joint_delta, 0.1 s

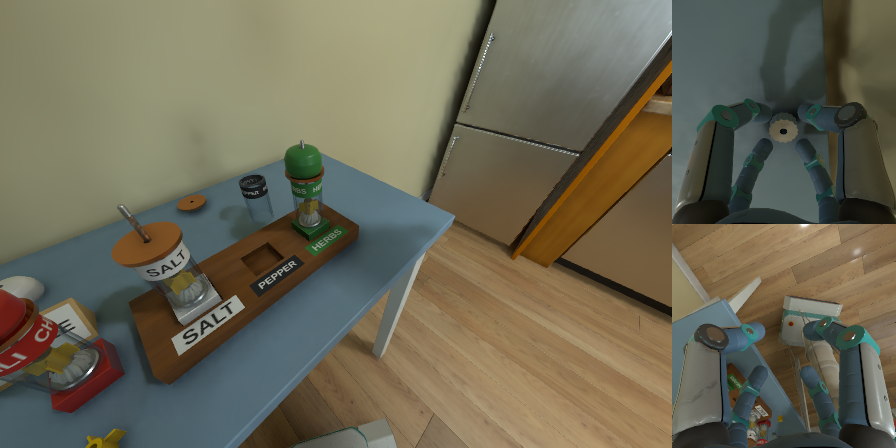R joints 77 110 -70 132 -71 84 76, 296 -414 1125, -1 0 -100, -80 59 1, 49, tips 0 -31 123, 32 0 123, 0 31 123, -32 0 123. L joints 58 80 -103 67 -64 47 55, 385 630 839, 0 1 -100, 42 91 0, 36, tips 0 26 122, 24 0 122, 0 -24 122, -25 0 122. Torso joints 529. Base. Head -13 42. Camera 158 -18 1130, 73 -16 -67, -22 -98 0

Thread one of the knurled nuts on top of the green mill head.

R500500500500500500500501t500500500i500500500m500500500r500500500 L500501500501499500500493t500497500i496500500m500504500r503500500 B500500500 E500499
